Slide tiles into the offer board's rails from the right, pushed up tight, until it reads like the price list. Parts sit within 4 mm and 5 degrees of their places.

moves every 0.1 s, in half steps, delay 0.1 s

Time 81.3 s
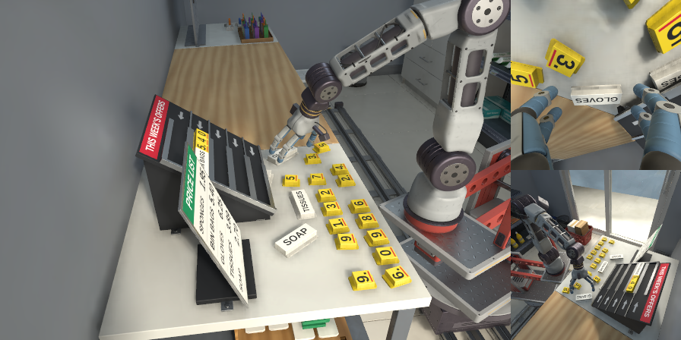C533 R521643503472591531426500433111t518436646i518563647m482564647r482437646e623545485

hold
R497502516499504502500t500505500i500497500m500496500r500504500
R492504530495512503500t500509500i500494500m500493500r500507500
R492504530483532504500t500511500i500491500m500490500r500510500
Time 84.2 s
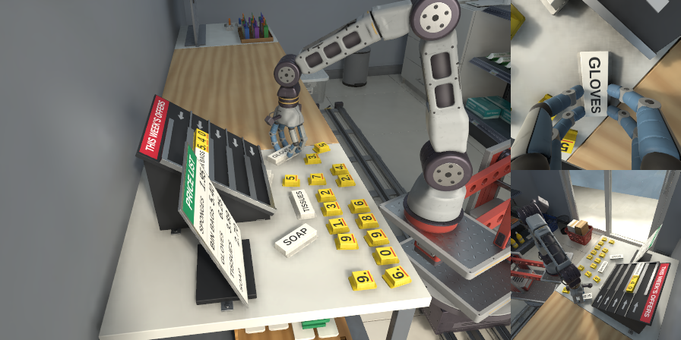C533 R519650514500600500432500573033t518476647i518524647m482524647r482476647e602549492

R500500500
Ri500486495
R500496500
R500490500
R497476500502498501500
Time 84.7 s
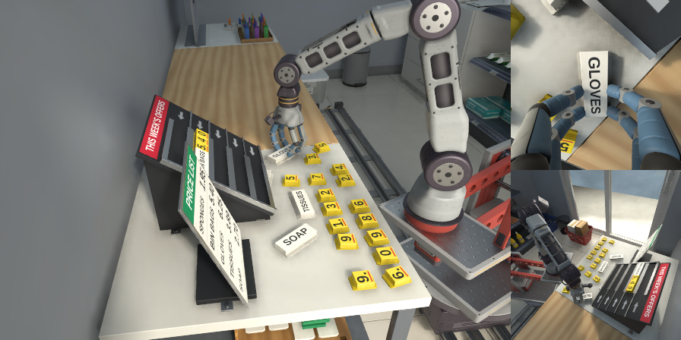C533 R519650514500600500432500573031t518476646i518523646m482523646r482476646e602549492

R493462499500494503500
R480440496501482511500
R463426494500470521500
R443426490502458528500i500491497m500484495
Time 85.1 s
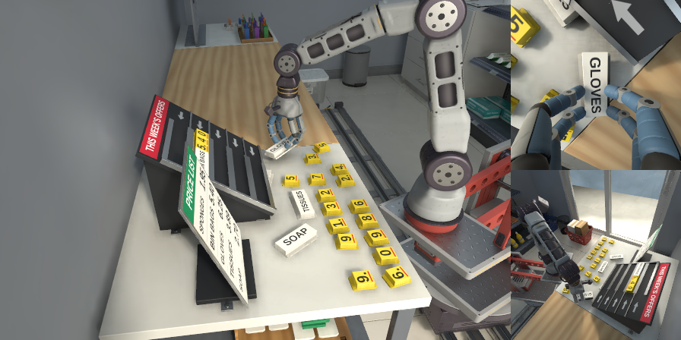C533 R515640513494600500426496567027t518478646i518520645m482524646r482477646e605548492

R425440488504452532500
R417450486507448535500
R414456486510448538500
R412460485514450539500
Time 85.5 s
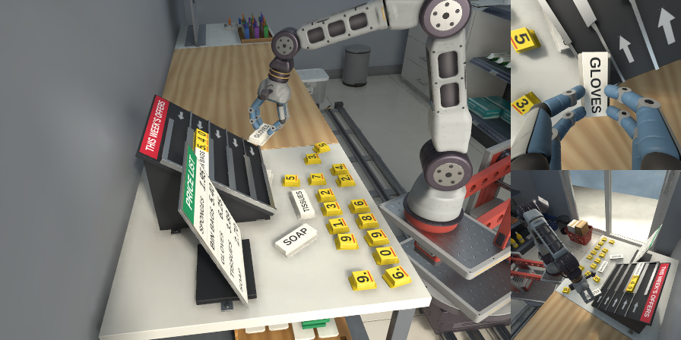C533 R499628510472596497410475537027t518478646i518520645m482524646r482477646e607547491

R411462483517452539500
R410466485518458534500
R413472488516464530500
R433488489513476522500
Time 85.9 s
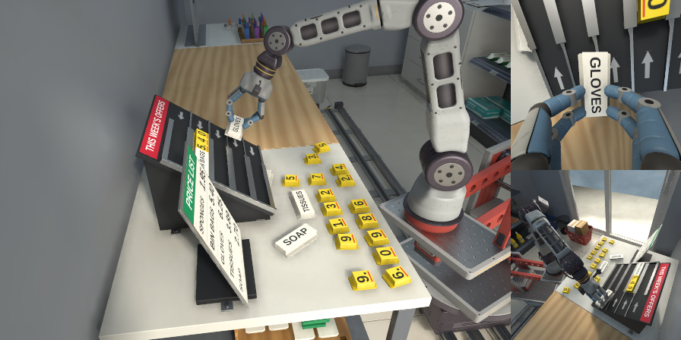C533 R480620507450586495414450502027t518478646i518520645m482524646r482477646e603548491

R454502492507486514500
R476504495
hold
R500498500502500501500
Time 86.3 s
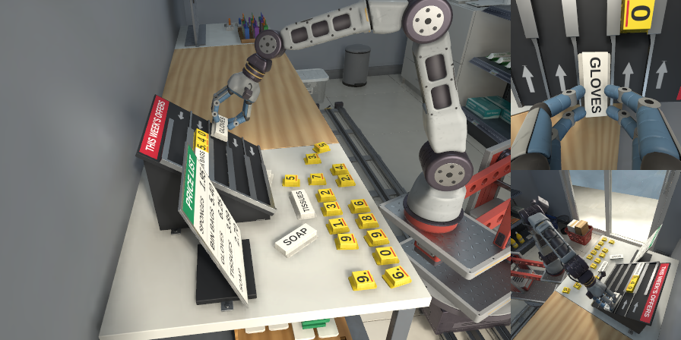C533 R471620506443582494418443492027t518478646i518520645m482524646r482477646e598550492

hold
hold
R502506504486492509500
R503510505477486517500i500492498m500483494
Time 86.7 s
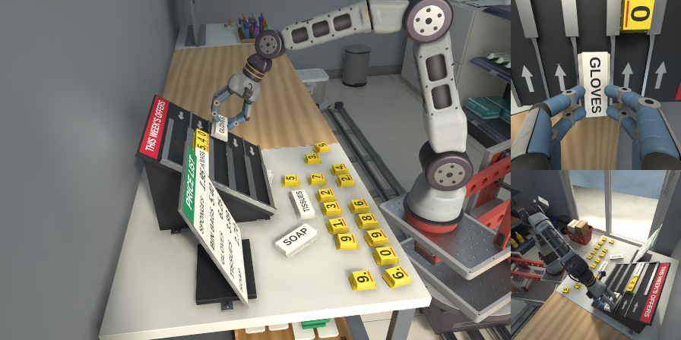C533 R471620505443582493419442491027t518478646i518520645m482524646r482477646e598550492

R502506507483490514500
R499502502493496508500
R497506500499498502500
R493510499
